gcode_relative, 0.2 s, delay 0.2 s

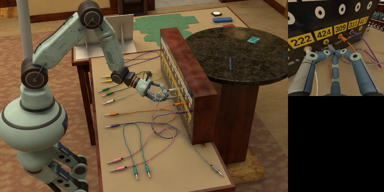R 568 -83 103, 79 -50 -35, -61 -63 -48, 6, tips 0 -16 147, 8 1 145, -8 2 145. Base. Camera 280 -1403 1085, 11 80 -58, 98 -17 -4

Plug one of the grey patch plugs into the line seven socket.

G91 G1 X2.1 Y0.2 Z-0.1 A0.0 B0.0 C0.0 S0.0
